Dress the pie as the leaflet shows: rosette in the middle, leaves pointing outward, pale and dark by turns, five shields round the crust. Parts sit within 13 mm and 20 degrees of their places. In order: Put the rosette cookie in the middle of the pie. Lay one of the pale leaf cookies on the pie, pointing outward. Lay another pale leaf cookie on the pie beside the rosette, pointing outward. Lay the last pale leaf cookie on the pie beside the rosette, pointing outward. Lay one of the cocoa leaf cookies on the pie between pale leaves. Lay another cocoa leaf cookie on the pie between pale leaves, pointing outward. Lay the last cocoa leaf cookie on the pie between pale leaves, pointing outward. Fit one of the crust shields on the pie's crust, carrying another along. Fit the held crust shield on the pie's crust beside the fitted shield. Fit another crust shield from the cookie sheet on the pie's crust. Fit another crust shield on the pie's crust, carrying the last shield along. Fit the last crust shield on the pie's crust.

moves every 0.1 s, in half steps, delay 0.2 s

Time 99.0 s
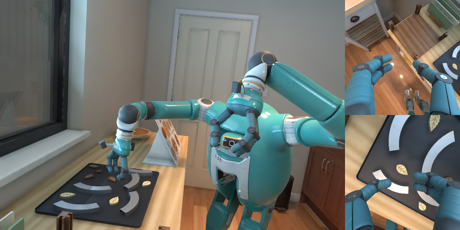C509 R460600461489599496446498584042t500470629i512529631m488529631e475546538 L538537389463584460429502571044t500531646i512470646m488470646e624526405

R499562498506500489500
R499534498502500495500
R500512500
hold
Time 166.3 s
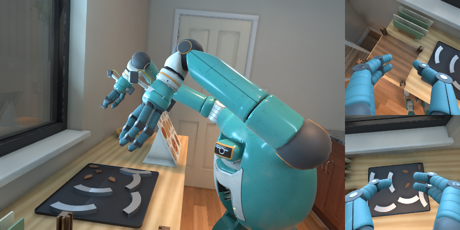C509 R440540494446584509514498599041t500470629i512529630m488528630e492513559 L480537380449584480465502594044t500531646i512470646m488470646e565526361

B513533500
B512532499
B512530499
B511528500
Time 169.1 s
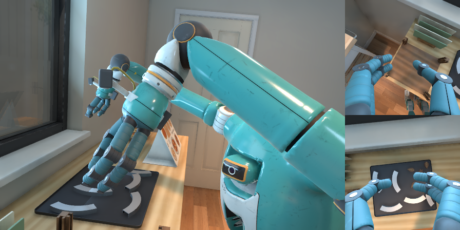C509 R429549487458591508515498599041t500470629i512529630m488528630e499519537 L478537337449584480465502594044t500531646i512470646m488470646e563526315

R478562588499500489500
R479568581499502489500
R479574575498502490500
R481580569498500490500
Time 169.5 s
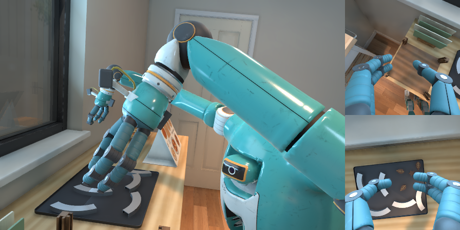C509 R423563510468594507515498599041t500470629i512529630m488528630e503523545 L478537337449584480465502594044t500531646i512470646m488470646e563526315

R484586563499500489500e499522504
R485592556499500489500e491526498
R486596546500500492500e488532495
R488600538498502490500
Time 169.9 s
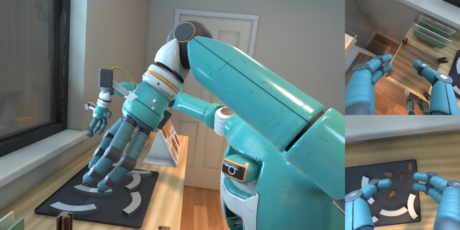C509 R420579524475597506516498599041t500470629i512529630m488528630e504528547 L478537337449584480465502594044t500531646i512470646m488470646e563526315

R492602527498502490500
R494604519498500490500
R495590512500500492500
R497572506500500494500
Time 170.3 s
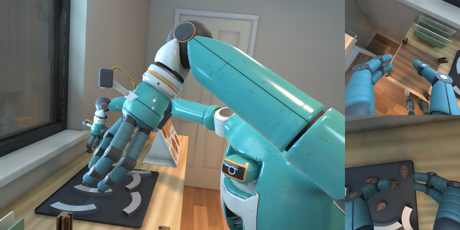C509 R417604533484599504516498599041t500470629i512529630m488528630e500537545 L478537337449584480465502594044t500531646i512470646m488470646e563526315

R499540501500500497500
R501512501
hold
R500500500
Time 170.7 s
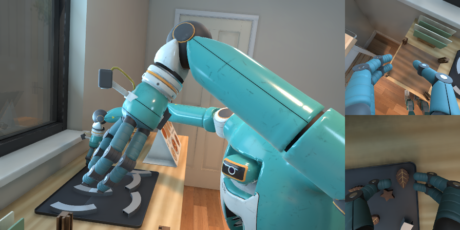C509 R417617534488599504516498599041t500470629i512529630m488528630e497545541 L478537337449584480465502594044t500531646i512470646m488470646e563526315

R498500496501500499500
R498500482500498492500
R497500465498496485500
R498508466498496485500
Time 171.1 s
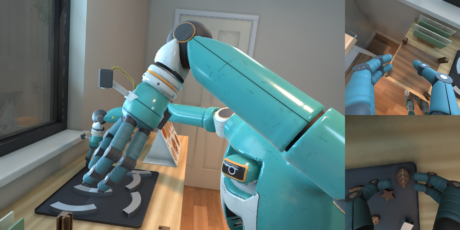C509 R417617534488599504516498599041t500470629i512529630m488528630e497545540 L478537337449584480465502594044t500531646i512470646m488470646e563526315

R499518477499498486500
R499520489
R500516494
R500512500
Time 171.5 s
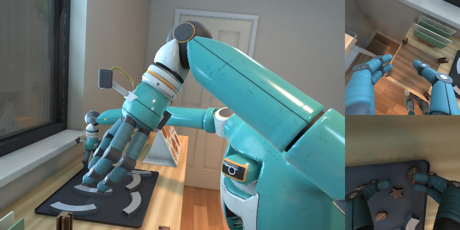C509 R417619528500600503513498599041t500470629i512529630m488528630e491548530 L478537337449584480465502594044t500531646i512470646m488470646e563526315

R500510500
hold
hold
R500502500500498500500
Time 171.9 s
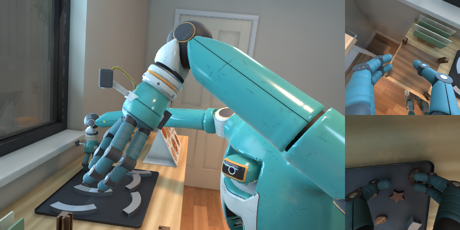C509 R417622527500600503513497599041t500470629i512528630m488528630e490550528 L478537337449584480465502594044t500531646i512470646m488470646e563526315

hold
R498504493
R498502485m500501501
R499502477
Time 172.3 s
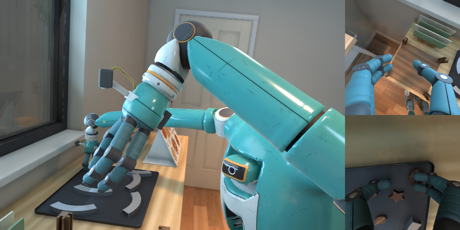C509 R417622527500600503513497599041t500470629i512528630m488528630e490550528 L478537337449584480465502594044t500531646i512470646m488470646e563526315

R499502475i500501501
R497502473
R497502476
R498496487499500501500m500501501
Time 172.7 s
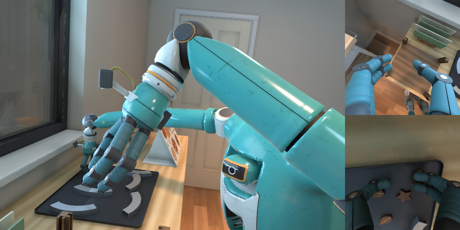C509 R417622523500600503513497599041t500470629i512528630m488528630e490550526 L478537337449584480465502594044t500531646i512470646m488470646e563526315

R500490500499500504500
R501484511500500508500
R503484521501500511500
R506488529501500514500m500499500
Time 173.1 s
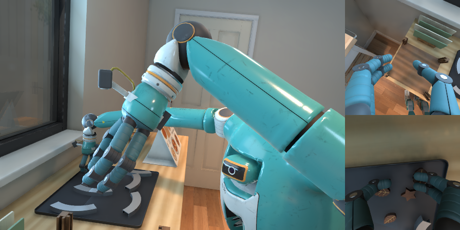C509 R416620520498600503513498599042t500470629i512529631m488529631e490549527 L477537337449584480465502594044t500531646i512470646m488470646e563526315

R506494532501500514500
R503498521
hold
hold
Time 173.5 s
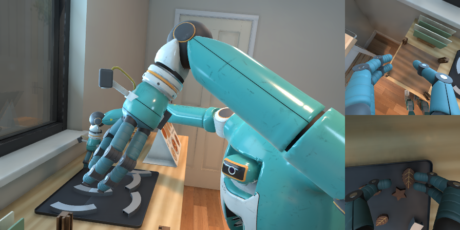C509 R417618526488599504513498599042t500470629i512529631m488529631e495546538 L478537337449584480465502594044t500531646i512470646m488470646e563526315

hold
R502506510500508500500
R505512518500516500500
R505516515500516500500
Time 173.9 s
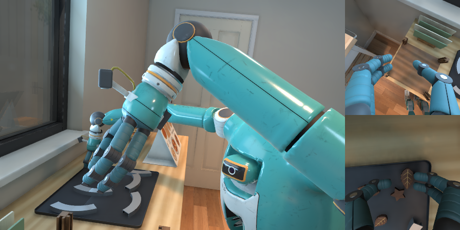C509 R417618526488599504513498599042t500470629i512529631m488529631e496546538 L478537337449584480465502594044t500531646i512470646m488470646e563526315

R502518507501512501500
R499518501
R500514500
R500510500
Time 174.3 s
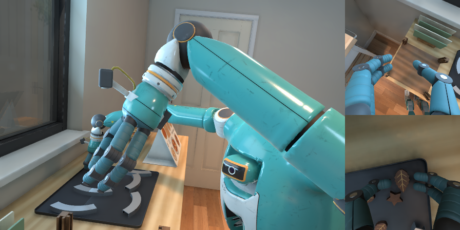C509 R418622529488599505524498597042t500470629i512529631m488529631e496547539 L478537337449584480465502594044t500531646i512470646m488470646e563526315

R500506500
R500506500m500501500
hold
hold
hold
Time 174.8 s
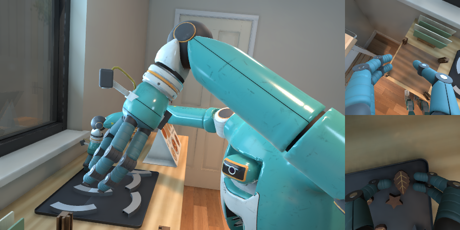C509 R417623529488599506524497597041t500470629i512529631m488528630e496548539 L478537337449584480465502594044t500531646i512470646m488470646e563526315

Rm500502502
Rt500500501
hold
Rt500503501i500496500m500498502
Rt500511500i500488499m500489501
Rt500511500i500488500
Rt500509500i500493500m500489501
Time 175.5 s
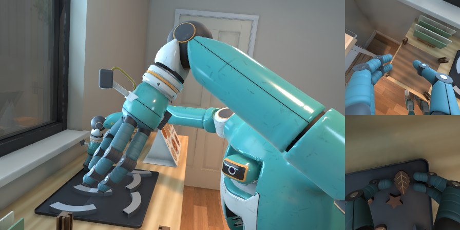C509 R417623529488599506524497597038t500472629i512527631m488527630e496548539 L478537337449584480465502594044t500531646i512470646m488470646e563526315

Rt500495499i500500499m500501500
Rt500497498i500499498m500500499
Rt500500498i500497498m500499499
R500492500t500502499i500498499m500499500
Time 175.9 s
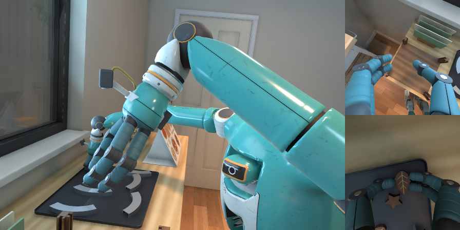C509 R417623529488599506524497597028t500476630i512521631m488521630e496548539 L478537337449584480465502594044t500531646i512470646m488470646e563526315

R500474500t500504500i500497500m500498501
R500456500499498501500t500504499i500497500m500497500
R501446499499496504500
R503428497499492507500i500496499m500496499
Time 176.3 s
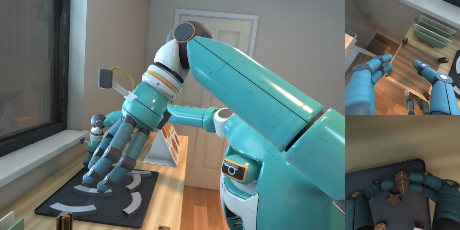C509 R417620529488599505524497597026t500477629i512520630m488520630e496547539 L478537337449584480465502594044t500531646i512470646m488470646e563526315

R504410493499490507500t500503499
R505402488500488508500
R505400483499486510500
R506400478499486510500
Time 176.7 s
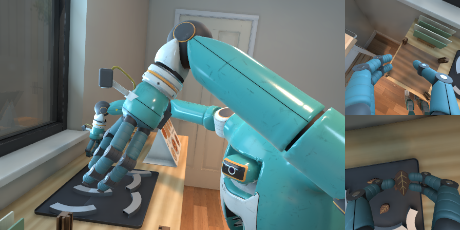C509 R418602528483598504518499598026t500477629i512519631m488520630e500539544 L478537337449584480465502594044t500531646i512470646m488470646e563526315

R510400474499486510500
R511404467499488510500
R512406460499488510500
R513410453499486510500e507466498
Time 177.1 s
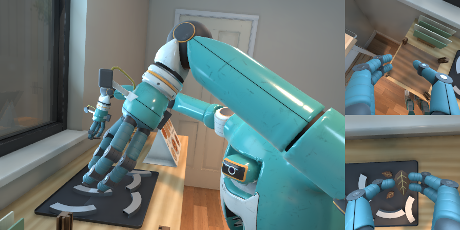C509 R419580523474597501507501600026t500477629i512519631m488520630e504530548 L478537337449584480465502594044t500531646i512470646m488470646e563526315

R514414445499486510500
R518422435499488510500
R519430428499488510500
R520438421499486510500
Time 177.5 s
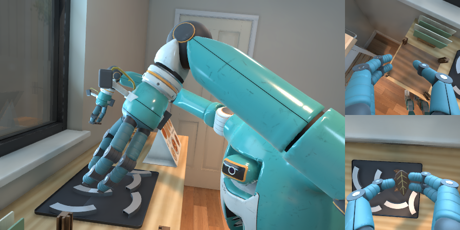C509 R422560511466594498497501600026t500477629i512519631m488520630e506523548 L478537337449584480465502594044t500531646i512470646m488470646e563526315

R522448415499486510500
R523456411499486510500
R524464407499486510500
R524472404499488510500
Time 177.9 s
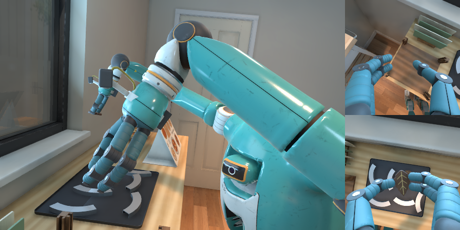C509 R427547493459591494487501599026t500477629i512519631m488520630e504520544 L478537337449584480465502594044t500531646i512470646m488470646e563526315

R526480402499488510500e480490466
R527486401499486510500e481488464
R527492401498486509500
R524496407498486509500
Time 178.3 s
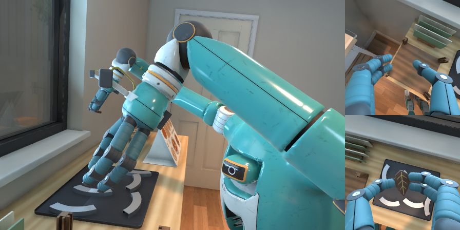C509 R431541475454588490478500598026t500477629i512519631m488520630e499518537 L478537337449584480465502594044t500531646i512470646m488470646e563526315

R522498415499488510500
R513500447
R503500481499498501500
R500500500
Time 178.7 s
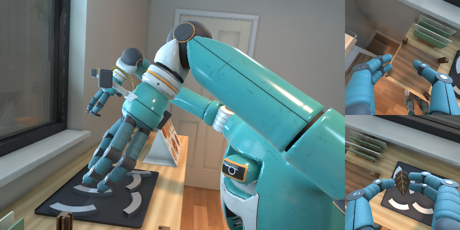C509 R437540452448584484468499595026t500477629i512519631m488520630e494516528 L478537337449584480465502594044t500531646i512470646m488470646e563526315

hold
hold
Rt500503500m500496498
hold
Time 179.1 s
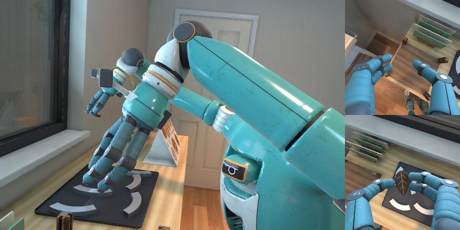C509 R437540452448584483468499595026t500477629i512519631m488520630e494516526 L478537337449584480465502594044t500531646i512470646m488470646e563526315

B499498499
B498495499
B498492498
B497490498
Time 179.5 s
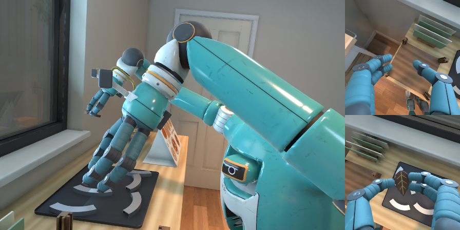C509 R438540452448584483468499595026t500476630i512519631m488519630e494517527 L477537337449584480466502594044t500531646i512470646m488470646e562526315

B496487497
B495484496
B494482496
B493480495
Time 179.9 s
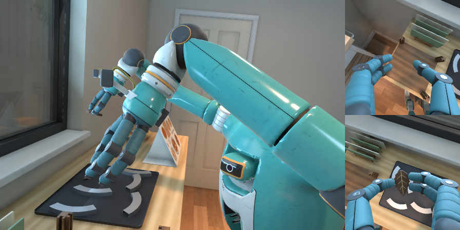C509 R437540459448584484469499595026t500476630i512519631m488519630e494517532 L476537344449584480466502594044t500531646i512470646m488470646e561526320

B492478494
B492476494
B491473494
B491471493
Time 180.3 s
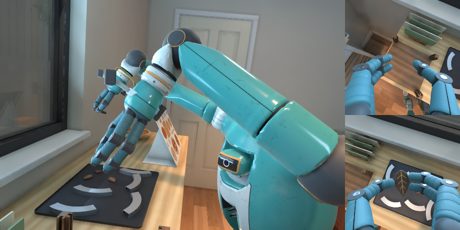C509 R438540471448584485470499595026t500476630i512519631m488519630e496517543 L475537355449584481468502595044t500531646i512470646m488470646e559526330

B490470493
B489468493
B489467492
B488465491
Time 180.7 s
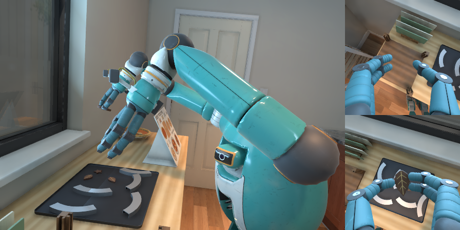C509 R438540488448584486472499596026t500476630i512519631m488519630e497517558 L473537372449584482470502595044t500531646i512470646m488470646e557526344

B488464491
B488463491
B487463491
B487462491
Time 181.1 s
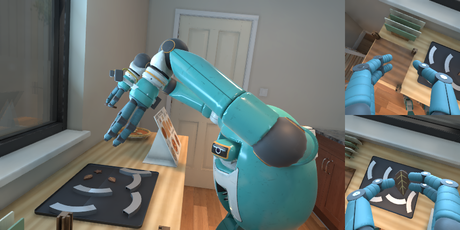C509 R439540506447584487474499597026t500476630i512519631m488519630e500517577 L471537389448584483472502596044t500531646i512470646m488470646e554526361

B487461491
B487461491
B487461491
B487461490
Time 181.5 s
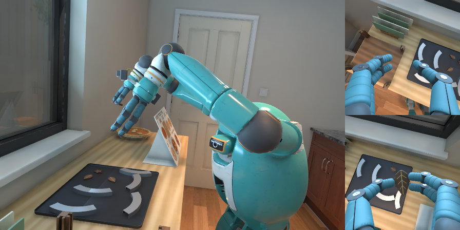C509 R441540531447584489477499597026t500476630i512519631m488519630e504517597 L469537413448584485475502597044t500531646i512470646m488470646e552526380

B487461490
B487462491
B487463491
B488464491
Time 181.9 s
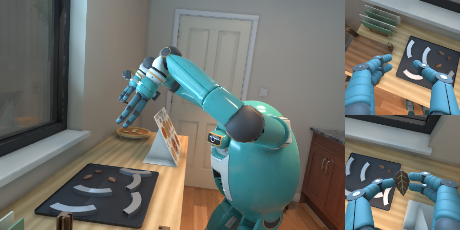C509 R443540554447584490480499598026t500476630i512519631m488519630e508517618 L468537435447584487478502598044t500531646i512470646m488470646e550526400

B488464492
B489465492
B489467492
B489469492
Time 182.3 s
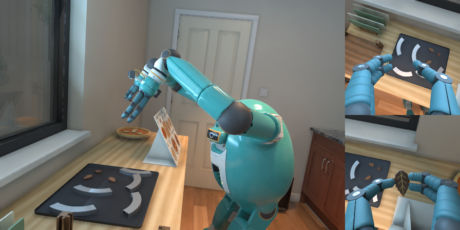C509 R446540575446584491483499599026t500476630i512519631m488519630e513517638 L468537455447584488480502598044t500531646i512470646m488470646e549526418

B490470493
B491472493
B491474494
B492476494
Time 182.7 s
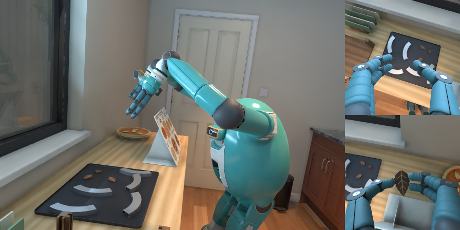C509 R449540593446584493485499599026t500476630i512519631m488519630e518517655 L468537473447584489483502598044t500531646i512470646m488470646e548526434

B493478495
B494480495
B494482496
B495485496
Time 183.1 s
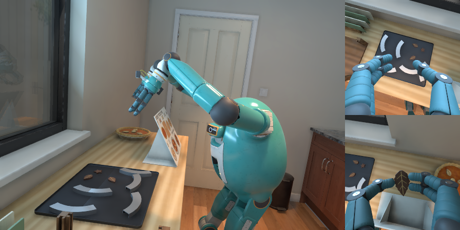C509 R452540606446584494487499599026t500476630i512519631m488519630e521517667 L469537486446584490484502599044t500531646i512470646m488470646e547526446

B496488497
B497490498
B497493498
B498496499
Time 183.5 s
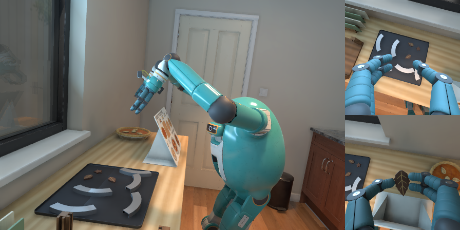C509 R453540615446584494488499599026t500476630i512519631m488519630e524517676 L469537494446584491486502599044t500531646i512470646m488470646e547526454

hold
hold
hold
hold
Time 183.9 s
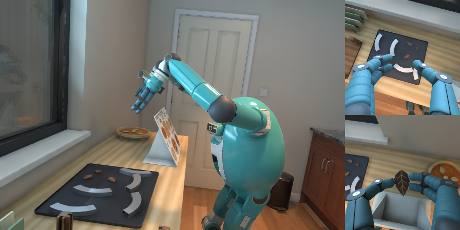C509 R454540617446584494488499599026t500476630i512519631m488519630e525517678 L469537496446584491486502599044t500531646i512470646m488470646e548526457

hold
R502502538500498496500
R500506573502498492500
R499510594503498490500
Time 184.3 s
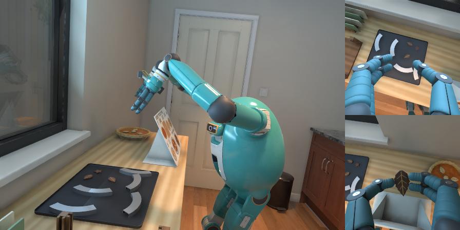C509 R454540617446584494488499599026t500476630i512519631m488519630e525517678 L469537496446584491486502599044t500531646i512470646m488470646e547526456

R501516599501496489500
R501522599501496489500
R500526597504496489500
R499532594504496489500
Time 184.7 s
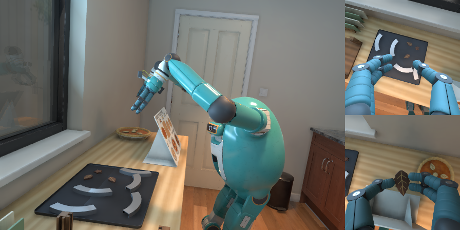C509 R454542635452588494486499599026t500476630i512519631m488519630e532518687 L469537496446584491486502599044t500531646i512470646m488470646e548526456

R500538592502496488500
R501542591503498490500
R501546588503498490500
R500554585504496489500t500504498m500497499
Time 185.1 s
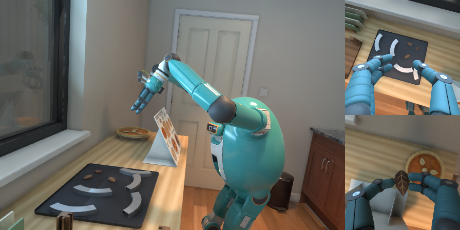C509 R454551659461592495482498598026t500476630i512519631m488519630e539521694 L469537496446584491486502599044t500531646i512470646m488470646e548526456

R500560581502496488500
R499566575501496489500
R500572569503496490500
R501578563503496490500e500514504
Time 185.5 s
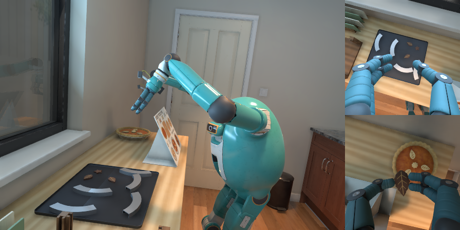C509 R455563677469595496479498598026t500477630i512519631m488519630e543524698 L469537496446584491486502599044t500531646i512470646m488470646e548526456

R499582555503496490500
R498586547503498490500
R499592538504498489500
R498594529504496489500
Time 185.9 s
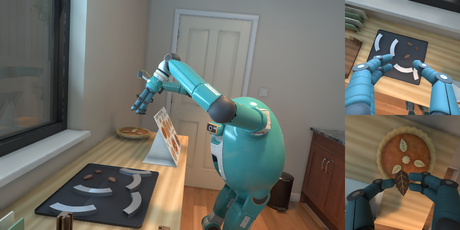C509 R455578690476597497476497597025t500477630i512519631m488519630e543528699 L469537496446584491486502599044t500531646i512470646m488470646e548526456

R498594520503496490500
R500584512502496492500
R499566506501498494500
R499536502
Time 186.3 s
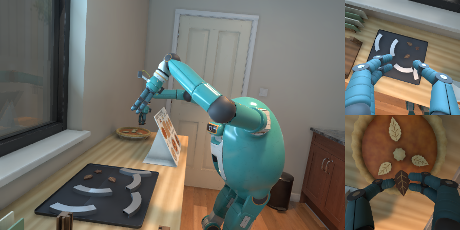C509 R455602697485599499473497596025t500477630i512519631m488519630e539536697 L469537496446584491486502599044t500531646i512470646m488470646e548526456

R500510500501500498500
hold
hold
R501512498
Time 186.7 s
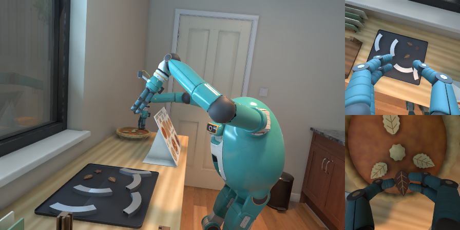C509 R455608697487599499472498596025t500477630i512519631m488519630e536540696 L469537496446584491486502599044t500531646i512470646m488470646e547526457

R501524498501498503500
R501526498
R502520501500500500500
R500516500
